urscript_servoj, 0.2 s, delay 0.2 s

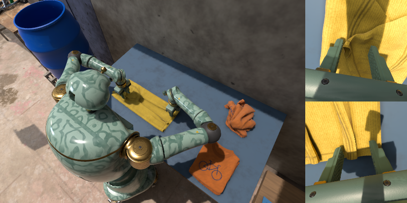R joints 91 41 -98 110 -130 95 -47, 457 -167 32, 0 0 -100, 100 -2 0, 44. L joints 93 49 -102 128 103 -96 20, 381 186 41, 1 1 -100, 100 -1 1, 44. Torso joints 267. Base. Camera 6 -427 1020, 38 36 -85, 60 -80 -8
servoj([1.5900, 0.7079, -1.7092, 1.9150, -2.2754, 1.6629, -0.8226]) # right
rq_move(152) # right
servoj([1.6158, 0.8568, -1.7717, 2.2410, 1.8036, -1.6740, 0.3475]) # left
rq_move(152) # left
set_torso([0.267])
set_base([0.000, 0.000, 0.0000])

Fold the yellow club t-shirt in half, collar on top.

servoj([1.6278, 0.7541, -1.7002, 2.0536, -2.2775, 1.7158, -0.7602]) # right
servoj([1.6745, 0.8798, -1.7725, 2.3296, 1.8645, -1.7091, 0.4166]) # left
